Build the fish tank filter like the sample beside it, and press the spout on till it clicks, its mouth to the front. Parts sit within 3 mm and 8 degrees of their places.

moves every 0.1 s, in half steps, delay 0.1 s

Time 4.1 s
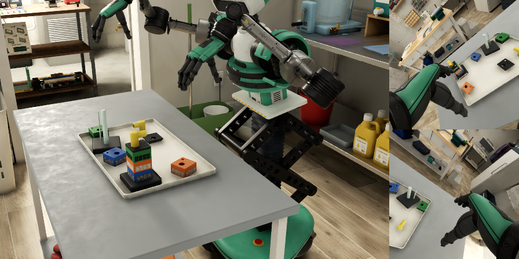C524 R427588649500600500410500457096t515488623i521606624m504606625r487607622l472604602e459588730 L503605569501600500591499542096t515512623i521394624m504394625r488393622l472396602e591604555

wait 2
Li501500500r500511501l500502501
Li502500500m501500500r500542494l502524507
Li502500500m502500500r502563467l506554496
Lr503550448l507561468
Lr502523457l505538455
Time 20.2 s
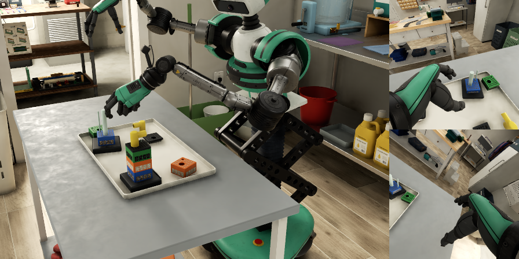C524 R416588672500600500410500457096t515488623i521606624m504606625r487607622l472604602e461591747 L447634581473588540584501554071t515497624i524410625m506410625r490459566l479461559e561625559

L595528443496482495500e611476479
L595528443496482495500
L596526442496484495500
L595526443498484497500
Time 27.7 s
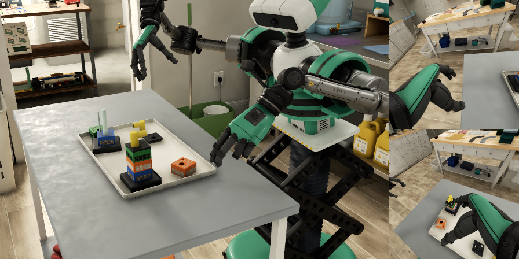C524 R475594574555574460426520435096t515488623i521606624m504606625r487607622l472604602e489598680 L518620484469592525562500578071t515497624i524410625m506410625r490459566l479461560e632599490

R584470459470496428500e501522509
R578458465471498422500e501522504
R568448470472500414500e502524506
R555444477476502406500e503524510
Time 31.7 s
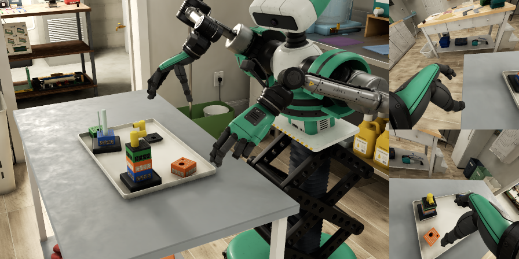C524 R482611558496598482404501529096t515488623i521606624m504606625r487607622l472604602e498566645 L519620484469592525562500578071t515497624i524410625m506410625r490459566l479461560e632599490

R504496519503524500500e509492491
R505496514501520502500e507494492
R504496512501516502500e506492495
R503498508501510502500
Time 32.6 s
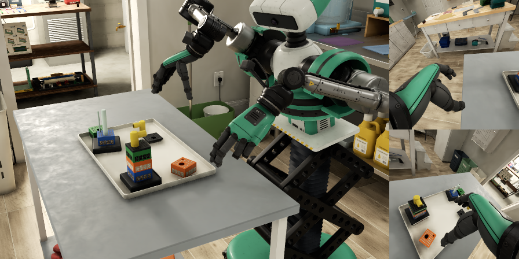C524 R483610562491598485412500548096t515488623i521606624m504606625r487607622l472604602e501563643 L518620484469592525562500578071t515497624i524410625m506410625r490459566l479461560e632598490

R500500500i501500500r500495501
Rm501500500r500472499l501485506
Ri502500500m502500500r501440477l505454502
Rr502442452l507437477
Rr505468448l506454454
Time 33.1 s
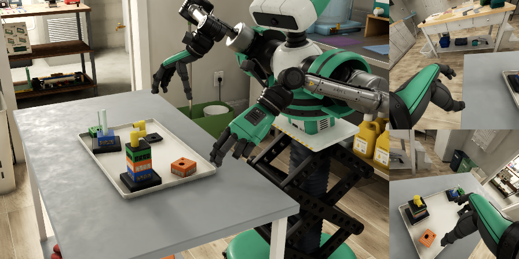C524 R483610562491598485412500548096t515488623i522605624m505606625r485572619l473584609e501563643 L519620484469592525562500578071t515497624i524410625m506410625r490459566l479461560e632598490

Rr502493472l504483460
Rl501499481
Rr500500498l500501494
R502506499500502500500t500504501i500493501m500496500r500500496l500500496
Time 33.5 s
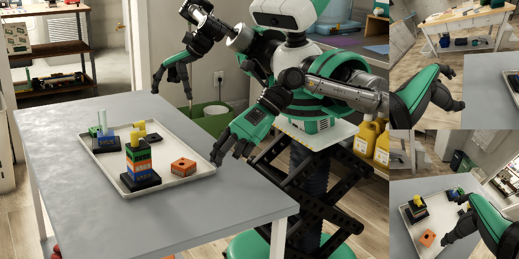C524 R483610562491598485412500548096t515488623i523606624m506606625r490540570l479538563e501563643 L519620484469592525562500578071t515497624i524410625m506410625r490459566l479461560e632598490

R505520496t500510501i500487501m500490500
R507542492500504500500t500511501i501486501m500488500
R512564489498506501500t500511500i501496500m500488500
R515582487498510501500t500505500i500497500m500495500
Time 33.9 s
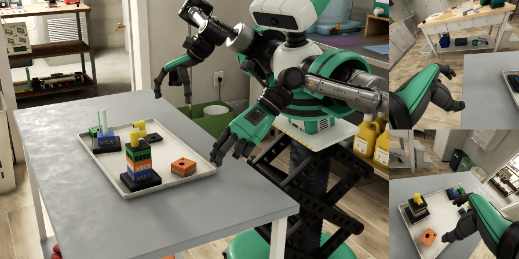C524 R484616561491598485413500550080t515498624i524592626m506595625r490540566l478539560e500566640 L519620484469592525562500578071t515497624i524410625m506410625r490459566l479461560e632598490

R517592485498510501500i499500500m501500500e494532465
R515596484498510501500t500510501i499493500m500496500r500500499l501501499e497532462
R515596484498510501500t500502500i500501500m500499500r499500500l501500500e496538464
R515592484498510501500t500512500i500496500m500494500r500500499l500500499e497540462
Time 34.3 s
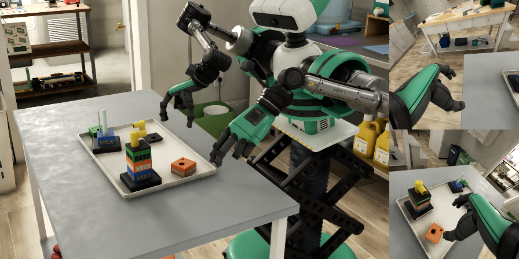C524 R487636558489598484417499556068t515506625i523588626m506590625r490540566l479539559e498573632 L519620484469592525562500578071t515497624i524410625m506410625r490459566l479461560e632599490

R515582487498510501500t500497500i501502500m501500500r500501500l500500501e500538463
R513568491498508501500t500496500m500501500e500532473
R508546494m500502500r500500501e500520480
R505526496
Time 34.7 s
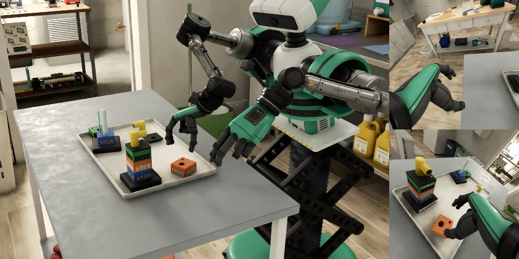C524 R490650555487598484420499560068t515507625i524589626m507589625r490541566l479539560e498579627 L519620484469592525562500578071t515497624i524410625m506410625r490459566l479461560e632598490

R502508496
R502502499499502498500
hold
R501500502500500500500
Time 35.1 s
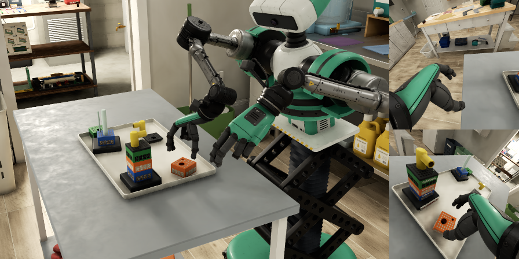C524 R490654555487598484421500561071t515504625i524590626m506590625r490540567l479539560e499581625 L519620484469592525562500578071t515497624i524410625m506410625r490459566l479461560e632599490

hold
hold
hold
R502498493
R505498486
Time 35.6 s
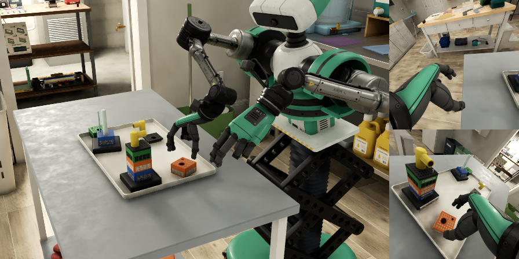C524 R490654555487598484421500561071t515504625i524590626m506590625r490540567l479539560e499581625 L519620484469592525562500578071t515497624i524410625m506410625r490459566l479461560e632599490

R505500489
hold
R500500500
hold
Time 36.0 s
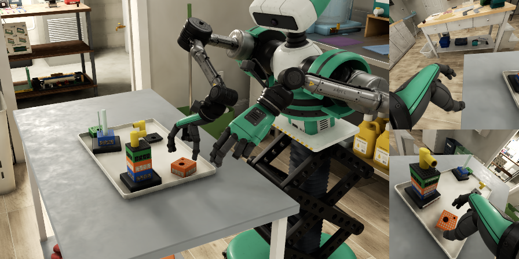C524 R491654553487598484421500561071t515504625i524590626m506590625r490540567l479539560e499581623 L519620484469592525562500578071t515497624i524410625m506410625r490459566l479461560e632599490

hold
hold
R500514500t500501500m500499500
R500528500t500511500i499495500m500494499r500500498l500500498
R500538500t500502500i499500500m500498500r500500499l500500499
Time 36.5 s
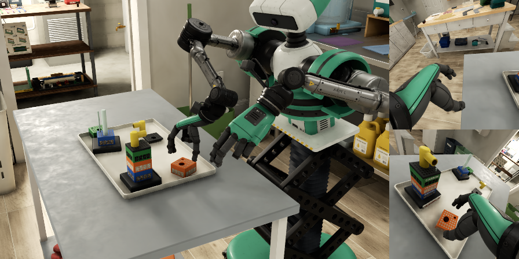C524 R491656553487598484421500561070t515505625i524590626m506589625r490540566l479539560e499582623 L519620484469592525562500578071t515497624i524410625m506410625r490459566l479461560e632599490

R500538500t500512500i499494500m500493500r500500498l500500498
R500534500t500495500i500501500m500502501r500500501l500500501
R500524500m500503500
R500512500m500504500e494518502
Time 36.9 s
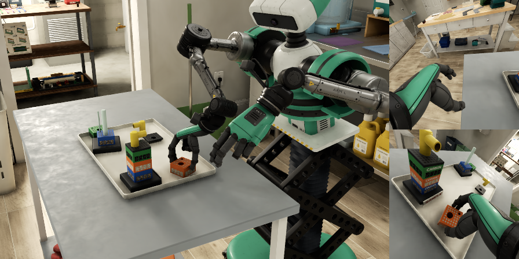C524 R491664553487598484421500561061t515510625i523587626m506586626r490540565l478539559e499586622 L519620484469592525562500578071t515497624i524410625m506410625r490459566l479461560e632599490

R500504500e497508502
Re498504501
hold
hold
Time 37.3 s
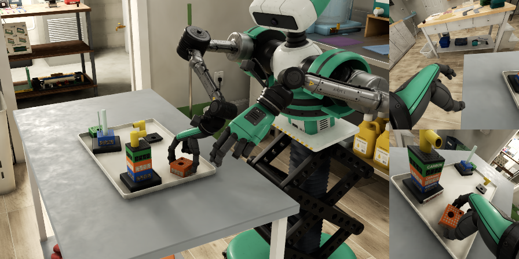C524 R491665553487598484421500561068t515505625i523588626m506588625r490540566l478539560e498588621 L519620484469592525562500578071t515497624i524410625m506410625r490459566l479461560e632598490

Ri501499500m500497500
Rt500503500i501497500m500495500
Rm500495500
Ri500496500m500495500
Rt500502500i500496500m500495500
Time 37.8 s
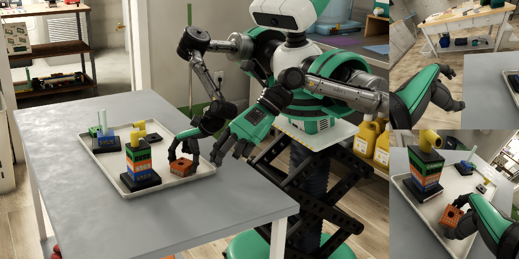C524 R491665553487598484421500561062t515508625i524586626m506583625r490540566l478539560e498588622 L519620484469592525562500578071t515497624i524410625m506410625r490459566l479461560e632598490

Rt500503500i500496500m500495500
Ri500495500m500495500
Rt500503500i500495500m500495500
Rt500498500i500495500m500500499
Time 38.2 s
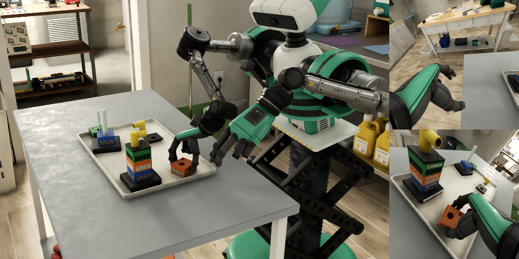C524 R491665553487598484421500561055t515509625i524581626m506579626r490540566l478539560e498588622 L519620484469592525562500578071t515497624i524410625m506410625r490459566l479461560e632598490

Ri500494500m500501500
Rt500504499i499497499m500497499
Rt501518498i499494498m500491498r500500498l501500498
Rt502529496i499490498m500486497r500500497
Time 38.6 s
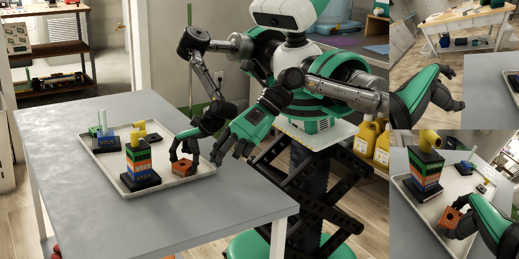C524 R491665553487598484421500561053t515508624i524577625m506577625r490540566l478539560e498588622 L519620484469592525562500578071t515497624i524410625m506410625r490459566l479461560e632598490

Rt502530495i499487498m499486496r500500497l501500497
R500496500t502531494i499485497m499484496r500500497
R498478501i498484497r500500497l501500497
R495458504500498500500r500500497
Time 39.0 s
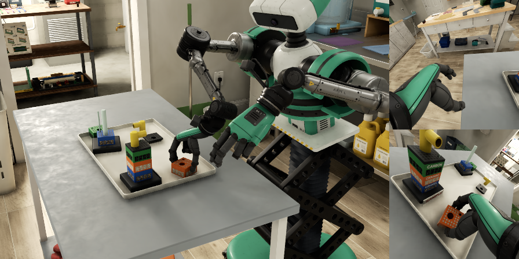C524 R491665553487598484421500561050t516511624i524577625m506576625r490540563l479539557e498588622 L519620484469592525562500578071t515497624i524410625m506410625r490459566l479461560e632598490

R482438516500492500500r500500497l500500498
R464428529499486498500t501530494r500500497l500500498e484454556
R441434541499478498500e479454580
R426448551502472499500r500501498l500501498
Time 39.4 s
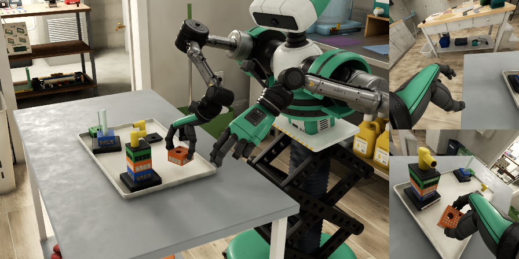C524 R487653555488598483418500557050t516511624i523576625m506576625r491540559l479539554e496582628 L519620484469592525562500578071t515497624i524410625m506410625r490459566l479461560e632599490

R418456557502468499500
R416458559500468500500
R416458559500468500500r499501499l500501499e489488604
R418458557500468500500e496494600
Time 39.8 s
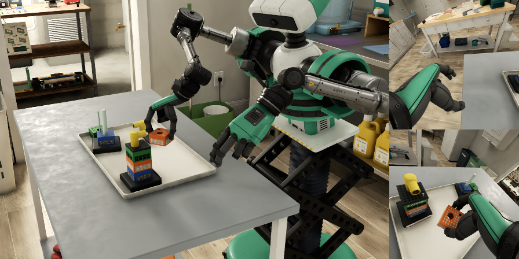C524 R469643568493598481406501535050t515511624i523576625m506576625r491541557l479540552e492576655 L518620484469592525562500578071t515497624i524410625m506410625r490459566l479461560e632599490

R418456557498468501500e502498598
R418460557501468502500r500502499l500501499e505506588
R415456557501468502500e507512581
R417458556500468500500e509516573
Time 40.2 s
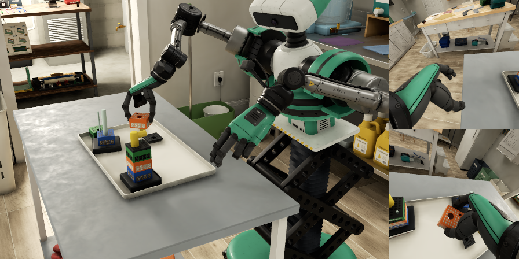C524 R454635578497598480401500516050t515511624i523576625m506576625r490542556l478541551e492576669 L519620484469592525562500578071t515497624i524410625m506410625r490459566l479461560e632599490

R415458557500468500500e510514562
R418458557500466500500e511514552
R418458557500466500500e507514537
R418460555498468501500
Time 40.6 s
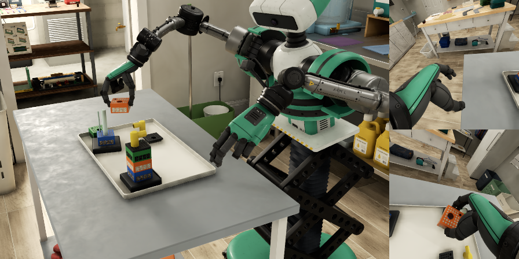C524 R435625592503598480401501489050t515511624i523576625m506576625r490543556l478542551e494580684 L519620484469592525562500578071t515497624i524410625m506410625r490459566l479461560e632598490

R427482549500472503500
R442502540501478502500
R468518524500486500500
R489522508
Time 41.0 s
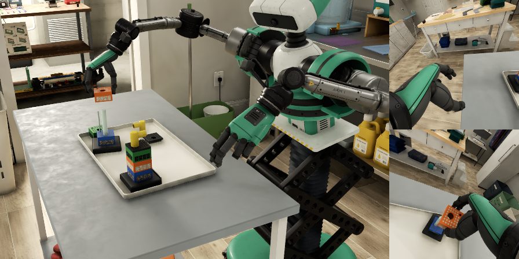C524 R422622601506598481404500472050t515511624i523576625m506576625r490543556l478542551e494583685 L518620484469592525562500578071t515497624i524410625m506410625r490459566l479461560e632599490

R500516500
hold
R503500500
hold
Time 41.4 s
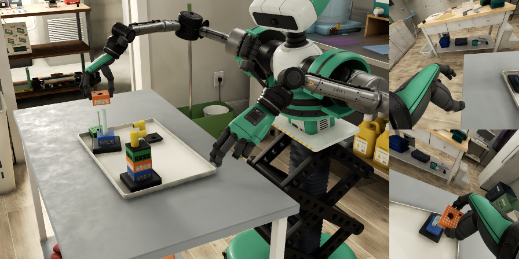C524 R420625602507598480405500470050t515511624i523576625m506576625r490543556l478542551e494585686 L519620484469592525562500578071t515497624i524410625m506410625r490459566l479461560e632599490

R500500500
hold
hold
hold
R507502485501498502500t501530494i500485498m500484495
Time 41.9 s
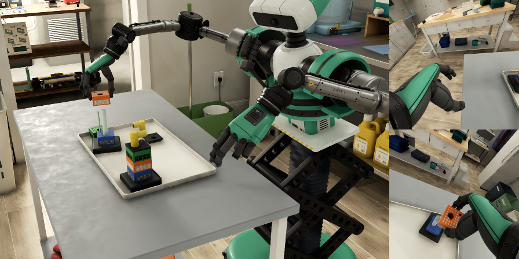C524 R420626602507598480405500470050t515511624i523576625m506576625r490543556l478542551e494585686 L518620484469592525562500578071t515497624i524410625m506410625r490459566l479461560e632599490

R512506472502496503500
R512508469502496503500
R509508479502498503500
R505512489e499494491
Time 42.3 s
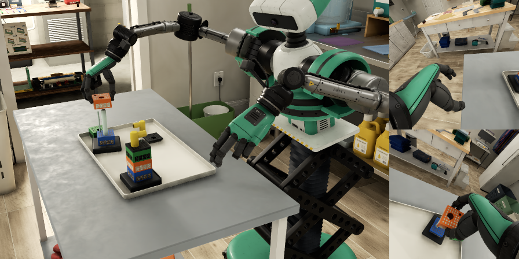C524 R422627597505598482405499468050t514511624i525576626m507576625r490543556l478542551e493585684 L519620484469592525562500578071t515497624i524410625m506410625r490459566l479461560e632599490

R502518496
R500520500
R501524502
R501522502
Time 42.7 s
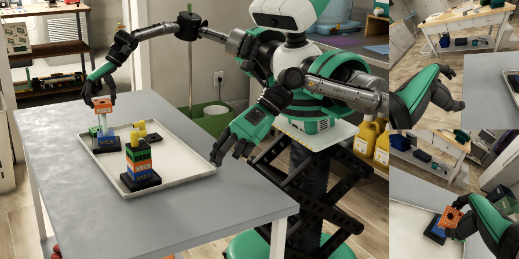C524 R422631596505598482405499468050t514511624i525576626m507576625r490543556l478542551e493585683 L518620484469592525562500578071t515497624i524410625m506410625r490459566l479461560e632599490

R501520502
R500514500
hold
Rt503531494
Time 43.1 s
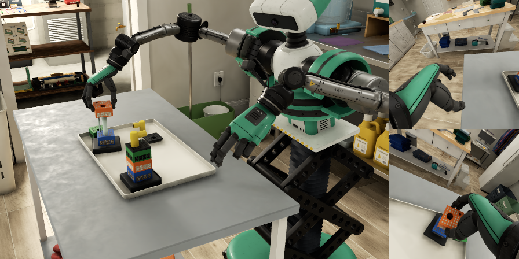C524 R422633595504598482405498468050t514510624i525575626m507575625r490543556l478542551e492586683 L519620484469592525562500578071t515497624i524410625m506410625r490459566l479461560e632599490

hold
hold
R500504503502502499500
R500502503502504499500
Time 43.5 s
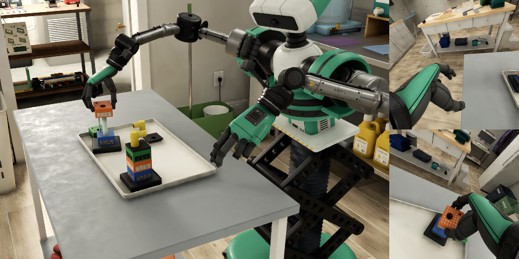C524 R422633596504598482405498468050t515510624i525575626m507575625r490543556l478542551e492586683 L519620484469592525562500578071t515497624i524410625m506410625r490459566l479461560e632599490

R500506503
R501510502499504498500
hold
hold
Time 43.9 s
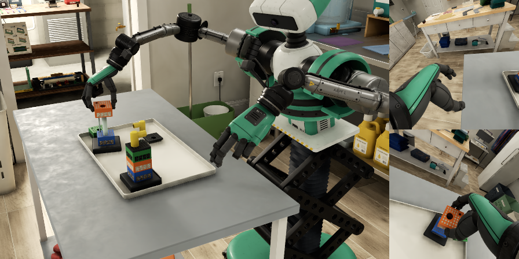C524 R422633596504598482405498470050t515510624i525575626m507575625r490543556l478542551e492586683 L519620484469592525562500578071t515497624i524410625m506410625r490459566l479461560e632599490

hold
R498506501502500499500
hold
hold
R498522501t504540490i497482496m499481494
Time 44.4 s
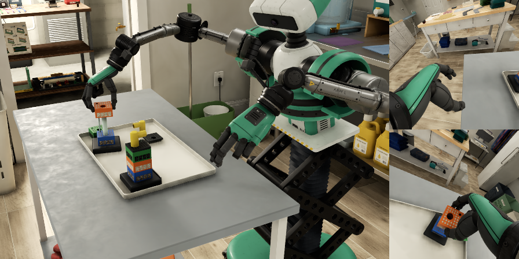C524 R422634596504598482404498470050t515510624i525575626m507575625r490543556l478542551e492586683 L519620484469592525562500578071t515497624i524410625m506410625r490459566l479461560e632599490

R500538500t504542489i497481495
R501552502t504543489
R500562503502502499500m499481494
R498572501e495516496
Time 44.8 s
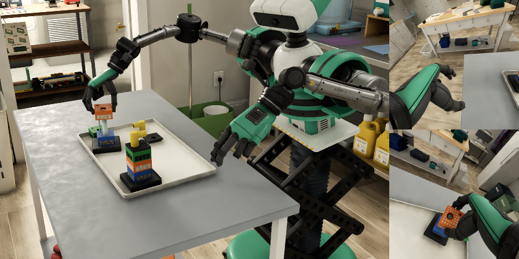C524 R423637596503598481404497471050t516510624i524575625m506575624r490543556l478542551e492588683 L519620484468592525562500578071t515497624i524410625m506410625r490459566l479461560e632599490

R500572500502502496500e494512492
R500568500
R500564500
R500556500
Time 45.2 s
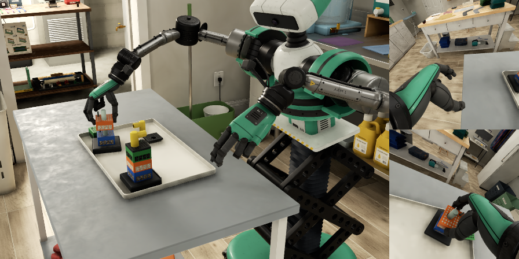C524 R422647596503598481404498472050t516510624i523575625m506574624r490543556l478542551e491590683 L519620484469592525562500578071t515497624i524410625m506410625r490459566l479461560e632599490

R500546500
R500534500
R500526500
hold
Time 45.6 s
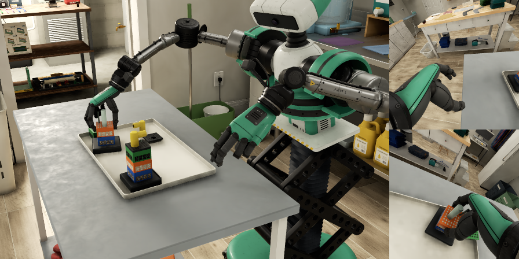C524 R422652596503598481404498472050t516510624i523575625m506574624r490543556l478542551e491592683 L519620484469592525562500578071t515497624i524410625m506410625r490459566l479461560e632599490

hold
R500532500t502544488i498479495m500480494
R500536500t503545487
R500536500
R500536500
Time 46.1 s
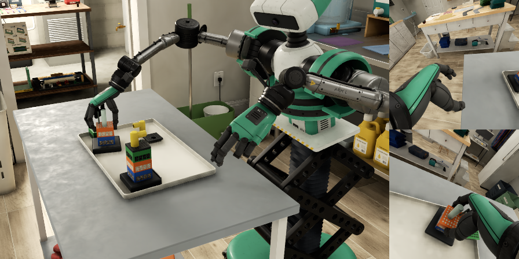C524 R422652596503598481404498472050t516510624i523575625m507574624r490543556l478542551e491592683 L519620484468592525562500578071t515497624i524410625m506410625r490459566l479461560e632599490

hold
hold
R500520500t501524497i499489498m499489497
R500506500t500500501i500499500m500499500
R500502500t500499500i500501500m500501500
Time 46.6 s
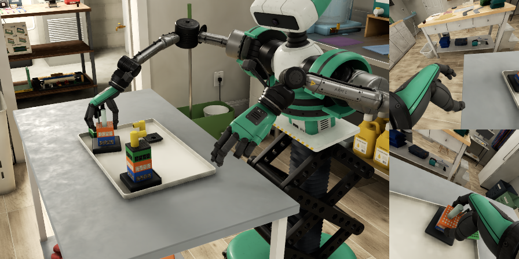C524 R422652596504598482404499472051t516509624i524575625m506575625r490543556l478542551e491592683 L519620484469592525562500578071t515497624i524410625m506410625r490459566l479461560e632599490

Rt500499500i500502500
Rt500500499i500502500m500502500
Rt500499500i500503500m500503500
R502500499t499495499i500508500m500510500r500499504l500499503
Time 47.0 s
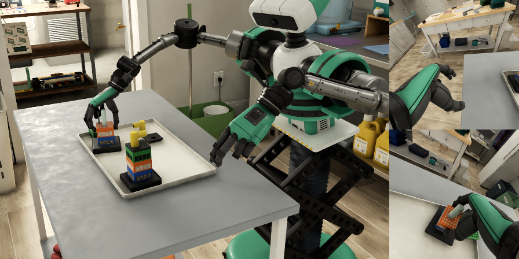C524 R422652596504598482404499472055t516507624i524578625m507577625r490543556l478542551e491592683 L519620484469592525562500578071t515497624i524410625m506410625r490459566l479461560e632599490

R502498499t499494500i500511500m500513500
R500482500t499497500i500509500r500498507l501498506
R498462501503498500500l500499503
R498450504511494505500t500502500r500501503l500500503e501476492
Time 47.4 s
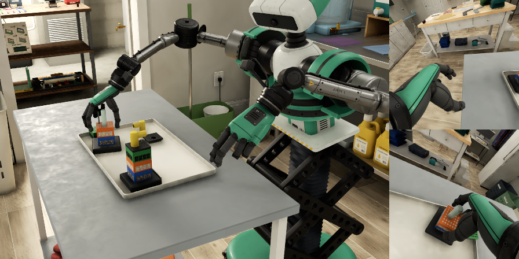C524 R422650596504598482404499472072t515502624i524589625m507590625r490541562l478540555e491592683 L518620484469592525562500578071t515497624i524410625m506410625r490459566l479461560e632599490

R495452511519488506500i500501500r500500502l500500502e503472490
R484470532524484510500r500500502e503482498
R471492556527482510500r500499502e504494509
R464514573527482510500l501500501e506502518
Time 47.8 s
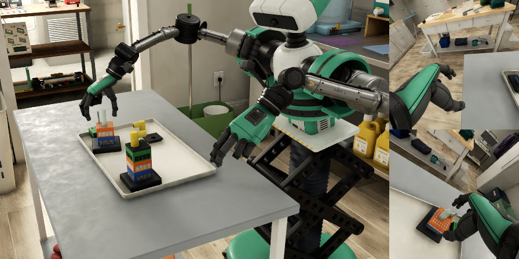C524 R420642601500600496407499463072t515504624i524590625m507590625r490541565l478540558e492587682 L519620484469592525562500578071t515497624i524410625m506410625r490459566l479461560e632599490

R464530576524484510500
R470540561520486510500
R481550541519486509500l500499501
R491544519515490507500
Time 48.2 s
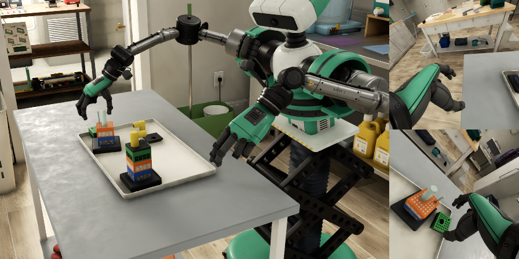C524 R413648615493599512412499453072t515504624i524590625m507590625r490541566l479540559e493589686 L518620484469592525562500578071t515497624i524410625m506410625r490459566l479461560e632599490

R499530506509494506500
R502514499
R500506500
hold
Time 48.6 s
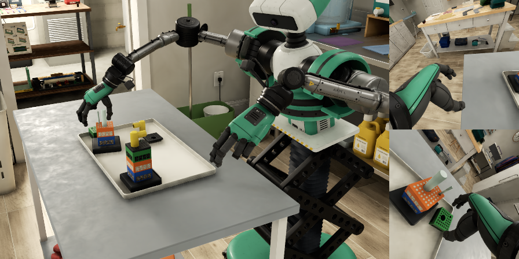C524 R412654617489598518414500449072t515504624i524590625m507590625r490541566l479539559e492591686 L519620484469592525562500578071t515497624i524410625m506410625r490459566l479461560e632599490

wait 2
R503514500t500502500i500499500m500498500
R503530500
R502540503
R501540502i500499500e496510495
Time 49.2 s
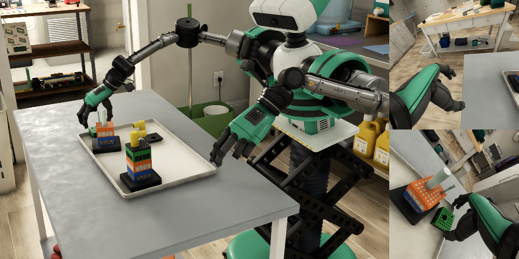C524 R412657617489598518414500449069t515505624i524589625m507589625r490541566l479539559e492592686 L519620484469592525562500578071t515497624i524410625m506410625r490459566l479461560e632599490

R500534500e497502492
R500524500e498502494
R500514500e499506498
hold
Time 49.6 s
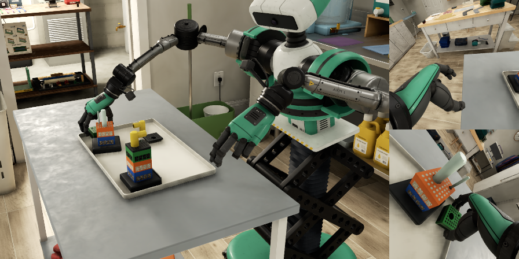C524 R413664617489598518414500449068t515505624i524588625m507588625r490541566l479539559e491594684 L519620484469592525562500578071t515497624i524410625m506410625r490459566l479461560e632598490

hold
hold
hold
hold
Rt500507500i500494500m500495500
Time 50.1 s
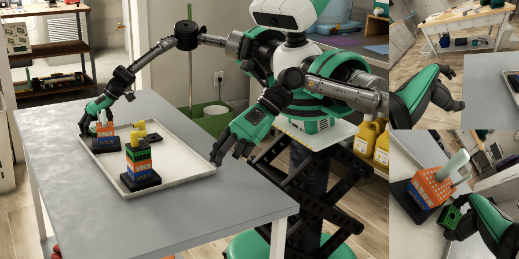C524 R412665617489598518414500449068t515505624i524588625m507588625r490541566l479539559e491594685 L519620484469592525562500578071t515497624i524410625m506410625r490459566l479461560e632598490

hold
Ri500494500m500495500
Rt499505500i500495500m500495500
Rt499505500i500495500
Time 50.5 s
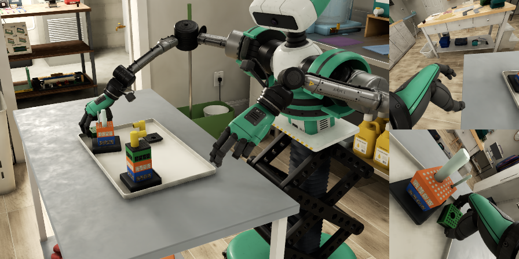C524 R412665617489598518414500449056t516512624i524582625m507583625r490541566l479539559e491594685 L519620484469592525562500578071t515497624i524410625m506410625r490459566l479461560e632598490

Rt500499500i500499500m500495500
Rt500505500i500498500m500499500
Rt501517498i499493499m499494499r500500498l500501498
Rt502528495i499487498m499490498r500500497l501500497
Rt502529494i499485498m499487497l501501497
